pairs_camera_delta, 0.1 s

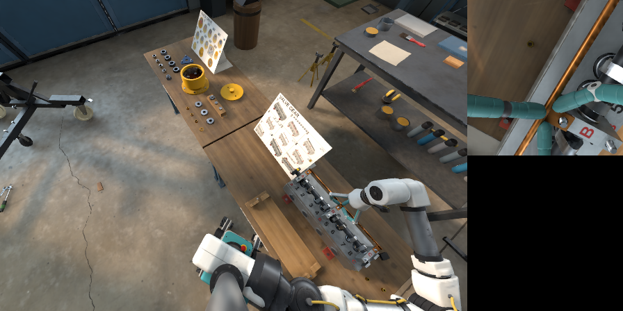R 493 236 820, 3 42 91, -85 49 -20, 12, tips 0 -6 165, 14 7 167, -14 8 167. Base. Camera 1008, -1 -45 -90

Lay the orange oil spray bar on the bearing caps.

position x=-2 y=+1 z=+0 rotation rx=-3.1 ry=-4.6 rz=+2.3 grip=+2 thumb thumb_x=+0 thumb_y=+10 thumb_z=-4 index index_x=-31 index_y=-13 index_z=-25 middle middle_x=+32 middle_y=-11 middle_z=-24 | base forward=+0 left=+0 turn_left=+0.0
